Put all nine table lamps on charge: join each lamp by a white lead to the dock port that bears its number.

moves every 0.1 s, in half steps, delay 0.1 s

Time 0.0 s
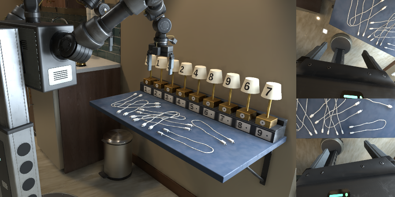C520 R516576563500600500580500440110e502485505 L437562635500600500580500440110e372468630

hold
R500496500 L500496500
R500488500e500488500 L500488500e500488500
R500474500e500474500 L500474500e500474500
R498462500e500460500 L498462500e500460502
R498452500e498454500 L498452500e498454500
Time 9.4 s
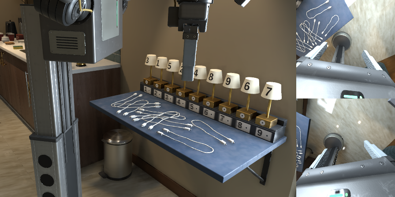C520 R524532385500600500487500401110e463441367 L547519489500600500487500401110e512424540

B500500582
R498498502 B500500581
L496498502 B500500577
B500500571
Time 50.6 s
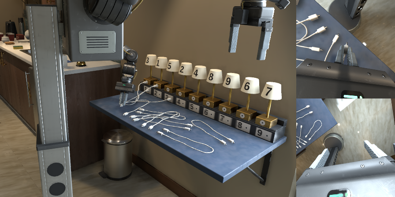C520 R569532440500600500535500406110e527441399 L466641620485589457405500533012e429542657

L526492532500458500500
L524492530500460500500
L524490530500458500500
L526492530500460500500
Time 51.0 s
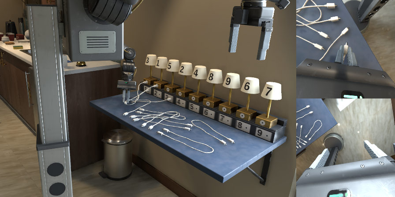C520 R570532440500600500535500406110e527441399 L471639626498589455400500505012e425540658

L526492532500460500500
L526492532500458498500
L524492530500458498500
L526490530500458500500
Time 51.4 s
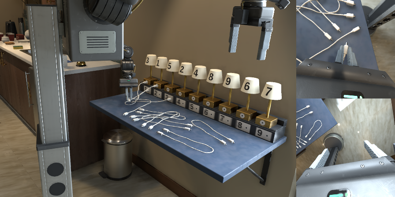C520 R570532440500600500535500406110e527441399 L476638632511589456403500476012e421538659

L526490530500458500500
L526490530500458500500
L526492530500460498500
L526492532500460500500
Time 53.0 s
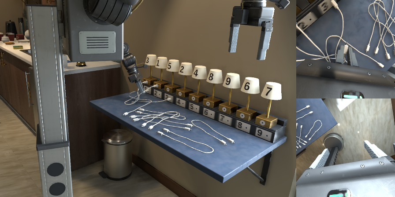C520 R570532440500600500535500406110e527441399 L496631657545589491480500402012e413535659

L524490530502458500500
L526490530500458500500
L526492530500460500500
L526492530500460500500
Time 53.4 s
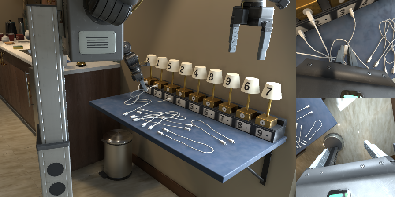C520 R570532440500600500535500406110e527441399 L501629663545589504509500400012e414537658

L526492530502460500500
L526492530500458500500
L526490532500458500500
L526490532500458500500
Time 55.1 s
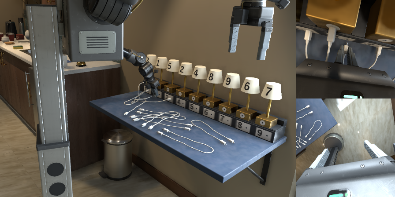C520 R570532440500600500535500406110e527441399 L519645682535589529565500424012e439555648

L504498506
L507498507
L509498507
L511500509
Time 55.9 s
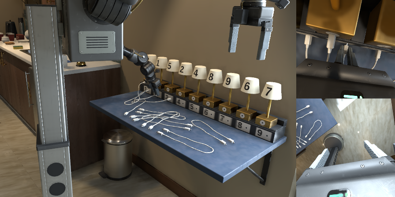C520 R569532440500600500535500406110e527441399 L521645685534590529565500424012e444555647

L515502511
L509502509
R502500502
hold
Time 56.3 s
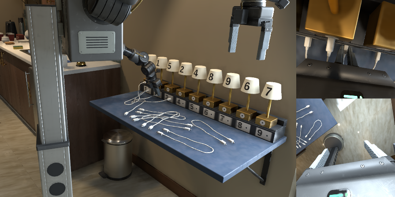C520 R569532440500600500535500406110e527441399 L522645685534590529565500424012e445555647

hold
hold
L504502504
L500500500502500498513
L498500498
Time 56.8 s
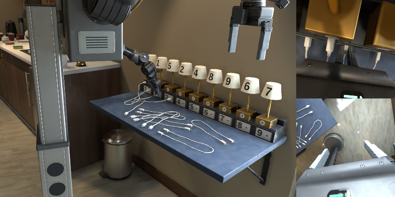C520 R569532440500600500535500406110e527441399 L522645685534589529565500424012e444555648

hold
R500500500
L496494498
L487476491
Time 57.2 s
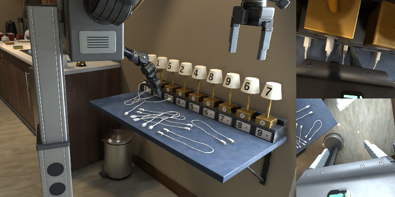C520 R570532440500600500535500406110e527441399 L522645685535589530564500424025e443555648

L477454482
L466430469
L458422454498502500500
R496498496 L456430446498514500500
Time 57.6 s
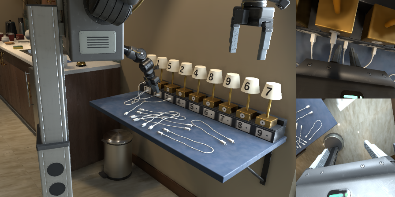C520 R570532440500600500535500406110e527441399 L517635681535589530565500424025e432549653

L460448445500528500500
R500500498 L468474453500538500500
L477494464500542502500
L480506468498542502500e477476510
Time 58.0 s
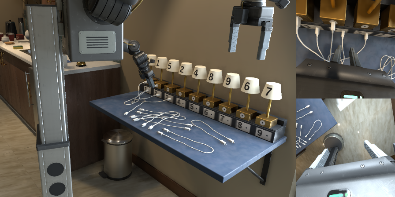C520 R569532440500600500535500406110e527441399 L510626672539589524552500415025e423544656

L482508468498544500500e479476510
L482506468498542500500
L482506468500542500500
L482504468500542500500
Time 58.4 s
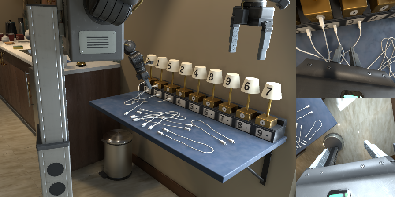C520 R570532440500600500535500406110e527441399 L507627666544589512526500403025e419540658

L480506468500542500500
L482506470500542500500
L482506468498542500500
L482506468498544500500
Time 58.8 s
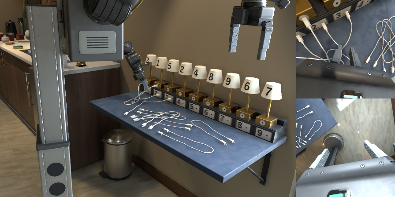C520 R570532440500600500535500406110e527441399 L503628659545589499497500400025e416537659

L482504470500542500500
L482506470500542500500
L482506468500542500500
L482506468500542500500
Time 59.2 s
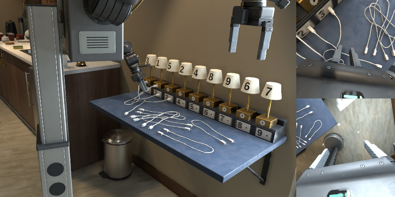C520 R570532440500600500535500406110e527441399 L500629653543589486468500405025e416536659

L482506468500542500500
L482506468500542500500
L482506468500544500500
L482506468500542500500
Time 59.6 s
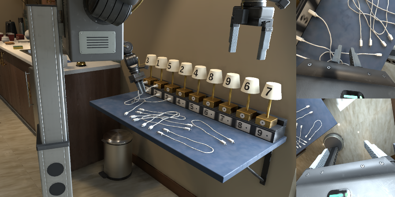C520 R570532440500600500535500406110e527441399 L496631647537589474442500418025e418536659

L484506471500542502500
L482506468498542502500
L482504468500544500500
L482504468500542500500
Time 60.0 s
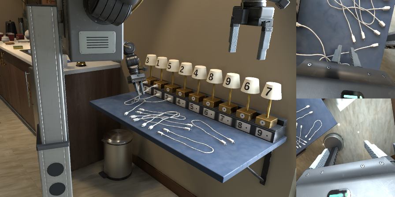C520 R570532440500600500535500406110e527441399 L493632641528589464421500439025e421537659

L482506470500542500500
L482506468500542502500
L482506468500542502500
L484506469500542500500
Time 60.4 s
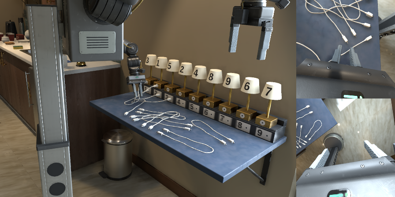C520 R570532440500600500535500406110e527441399 L489633634515589457406500467025e427539659

L482506468500542500500
L480506468500542500500
L482504468500542500500
L482506468500542502500
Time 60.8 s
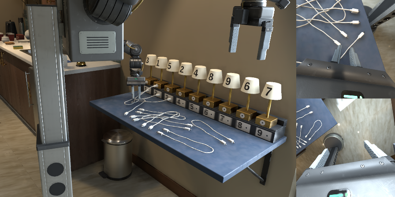C520 R570532440500600500535500406110e527441399 L485634628502589455400500496025e432540658

L482506470500542500500
L482506468500542500500
L482504470500542500500
L482504468500544502500e541502493
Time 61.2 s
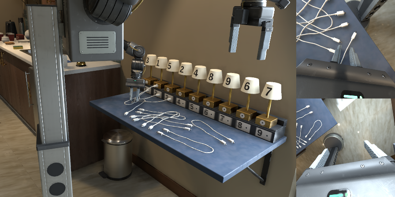C520 R570532440500600500535500406110e527441399 L482635623491589456402500521025e437542657

L480506468500542502500e543494495
L484506469500542500500e541494495
L484508471500540500500e539498493
L482518470500532500500e535504491
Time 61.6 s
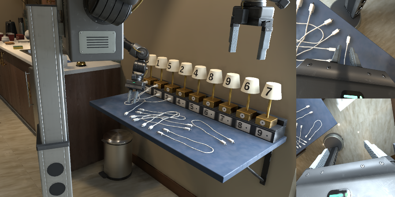C520 R570532440500600500535500406110e527441399 L479637616477589461414500551025e446542655

L484524475500524500500
L489520483
L494508494
hold
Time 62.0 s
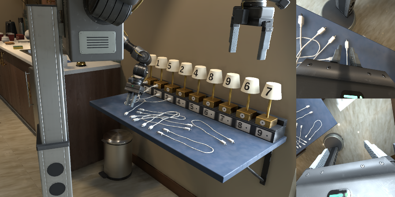C520 R570532440500600500535500406110e527441399 L476640612472589464422500563025e449543654

L500500500500500500500
hold
L498504500500494500500
L496512500500484500500
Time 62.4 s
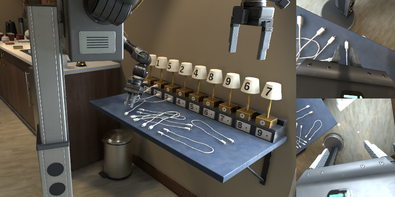C520 R570532440500600500535500406110e527441399 L476640612472589464422500562025e449543653

L492520499500476500500
L490522499500472500500
L490526497500474500500
L491532491500478500500
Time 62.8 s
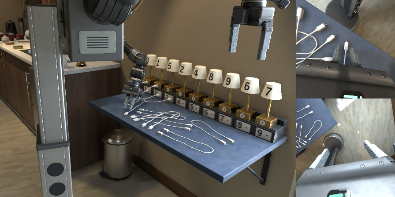C520 R569532440500600500535500406110e527441399 L474645611478589460412500548025e444545654

L491534487500484500500
L495526488
L497516492
hold
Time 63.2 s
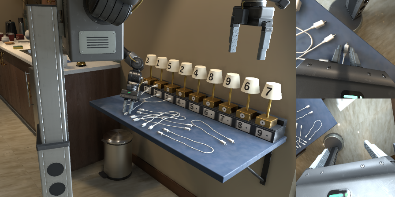C520 R570532440500600500535500406110e527441399 L473650609481589458409500541025e442548653

hold
hold
L500500500500500500475
hold
L500500500
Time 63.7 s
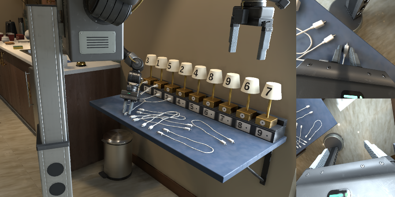C520 R570532440500600500535500406110e527441399 L473650609481589459409500541016e442548652

hold
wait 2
L502486500500496500500
L504462502500492500500
L513450507500482500500
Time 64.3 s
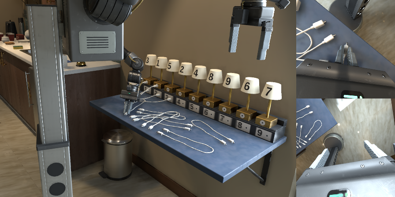C520 R570532440500600500535500406110e527441399 L473649609482589458408500540012e441547653

L525458512500472500500
L533476515500462500500
L539488517500458500500
L539494517500458500500
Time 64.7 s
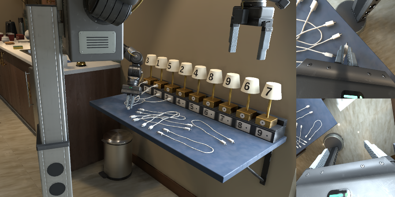C520 R569532440500600500535500406110e527441399 L477642611489589456403500524012e438544656

L539494519500458500500
L539494519500458500500
L541494517500458498500
L539494517500458498500
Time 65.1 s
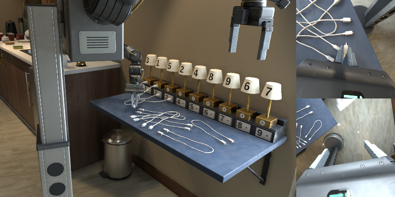C520 R570532440500600500535500406110e527441399 L485641615502589455400500495012e435543656

L539494517500458498500
L539494519500458500500
L539494517500458500500
L541492519500456500500
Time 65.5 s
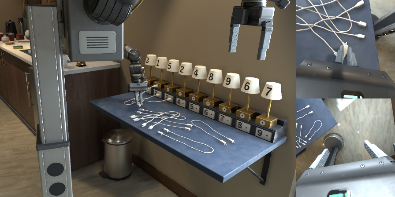C520 R570532440500600500535500406110e527441399 L493640618515589457405500467012e432543656

L539494517500456500500
L541494517500458500500
L541494517500458498500e498502500
L539494517500458498500
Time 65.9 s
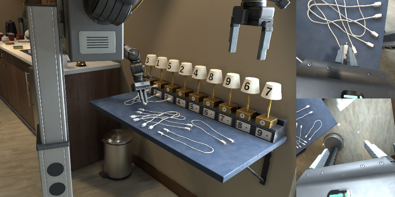C520 R570532440500600500535500406110e527441399 L501638622526589463419500441012e430544656

L539494517500458500500
L539494517500458500500
L541494517500458500500
L539494519502458500500
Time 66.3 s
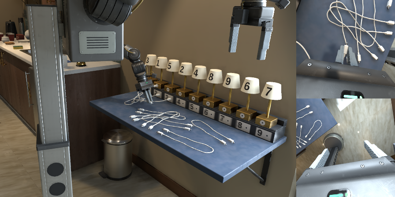C520 R570532440500600500535500406110e527441399 L509637625536589472439499420012e430545656

L541494517500458500500
L541492517500458500500
L539494517500458500500
L539492519502458500500
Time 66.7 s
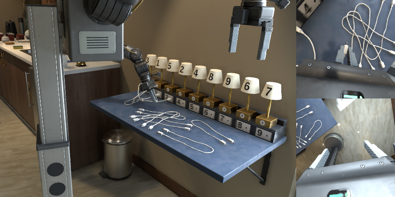C520 R570532440500600500535500406110e527441399 L517636629543589485468499405012e433548654

L539494517502458500500
L541492517502456498500
L539494517500456498500
L539494519500458500500
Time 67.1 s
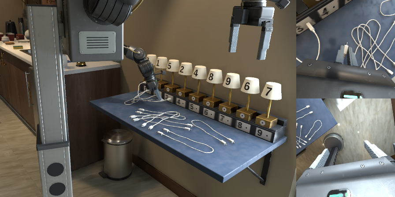C520 R570532440500600500535500406110e527441399 L524635632545589497493500400012e436551652

L541494517500458500500
L541494517500458500500
L541494517500456500500e544512481
L539494517500458500500
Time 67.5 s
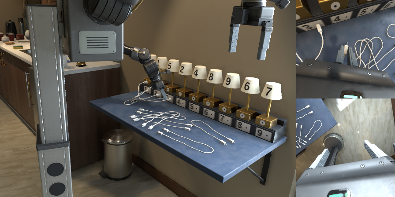C520 R570532440500600500535500406110e527441399 L532634636545589510522500402012e442555648

L539492517502458500500
L539494519502458500500
L541492519500458500500
L544494524500466500500
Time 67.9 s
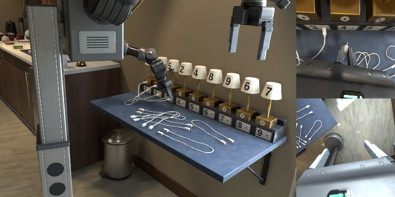C520 R570532440500600500535500406110e527441399 L540632639540589522549500413012e451557644

L546496530500476500500
L540498527500486500500
L521498516
hold
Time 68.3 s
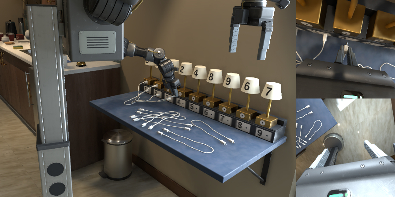C520 R570532440500600500535500406110e527441399 L548632644535589529564500423012e461558639

hold
hold
hold
hold
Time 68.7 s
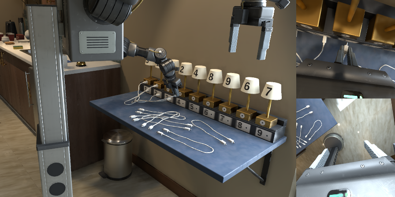C520 R569532440500600500535500406110e527441399 L549631645535589529564500424012e462558639

hold
hold
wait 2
L501498512
L504498522
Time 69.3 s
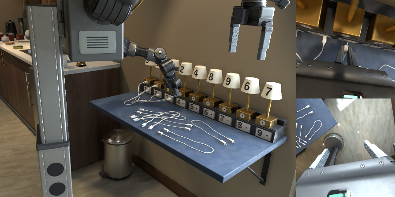C520 R570532440500600500535500406110e527441399 L549632645535589529564500423012e462558639

L510496525
L513498517
L517498513
L517500513
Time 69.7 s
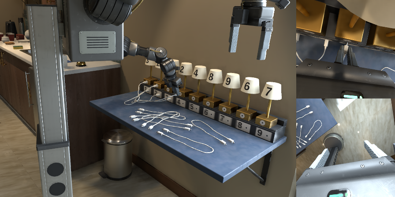C520 R570532440500600500535500406110e527441399 L551631649535589529564500423012e463557639

L517500513
L519502516
L517502515502498498500
L515502513
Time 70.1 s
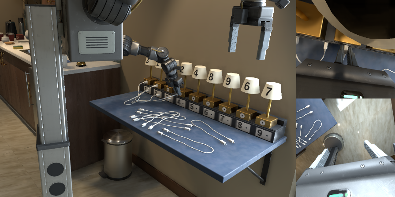C520 R569532439500600500535500406110e527441399 L553631651534589529564500423012e466556638

hold
hold
L504500504
L500500500500500498513
L498500498
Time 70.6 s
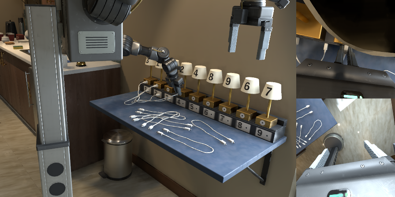C520 R569532439500600500535500406110e527441399 L553631651534589529565500424012e466556638

hold
hold
L496494498
L489476491500496500500
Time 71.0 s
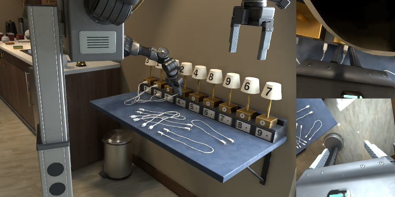C520 R570532440500600500535500406110e527441399 L553631651535589529565500424025e466556638

L479460484500488502500e491494511
L470464478498476502500
L462480477498468504500
L458496475496462504500
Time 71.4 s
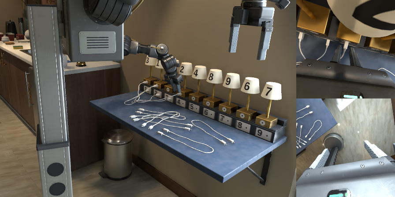C520 R570532440500600500535500406110e527441399 L549625648531590532572500431025e464557639

L460502475496458504500
L460508475496456504500
L462508475496458504500
L468508479496466504500
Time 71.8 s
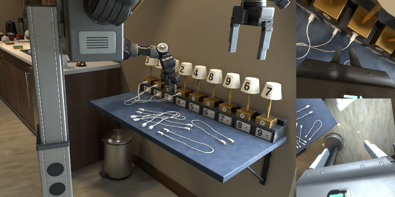C520 R570532440500600500535500406110e527441399 L541625643521591536587500450025e465561634

L481502482496474502500e510534453
L485502487498480500500e498558426
L479506486498480502500e491570409
L469510485498474504500e492568401
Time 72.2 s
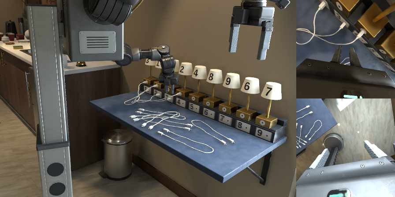C520 R570532440500600500535500406110e527441399 L537626640514592537595499468025e466569624

L463506481496466502500e492556401
L458508477496458502500e485550409
L458508475496458502500e480538426
L458508475496458502500e475532442
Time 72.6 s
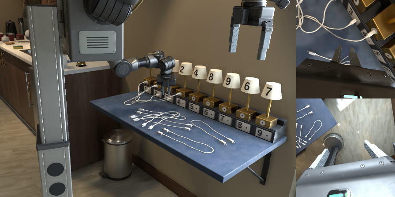C520 R570532440500600500535500406110e527441399 L530628636503594535600500492025e463582602

L458508475496458500500
L458508477496456500500
L460506477496458500500
L462506475496458500500
